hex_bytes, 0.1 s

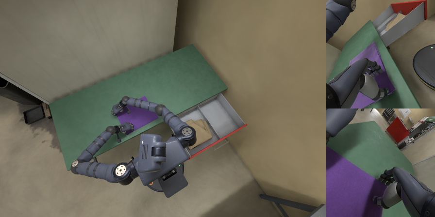R -398 1326 499, -7 99 9, -89 -2 -45, 47, tips 15 16 124, 21 78 125, 4 78 125, -13 79 122, -28 81 110. L -291 1327 326, 2 100 1, -85 2 -53, 47, tips 15 -16 124, 21 -77 125, 4 -78 125, -12 -78 122, -28 -81 110. Base. Camera 2183, 1 92 38, 100 -1 0

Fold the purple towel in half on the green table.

7F77FA81D80080080080A8008008008008008008008008008008008008008008007FB80781C80080080081B800800800800800800800800800800800800800800800800800800
